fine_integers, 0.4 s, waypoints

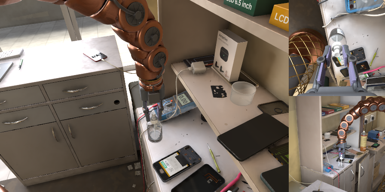R 600 -86 807, 0 0 -100, 65 -76 0, 26. Camera 199 -353 1266, 64 47 -61, 54 -84 -8
60009,-8614,80671,-29441,-10939,-82,2630

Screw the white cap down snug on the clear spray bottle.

60072,-8660,80776,-24163,-20131,-62,2631
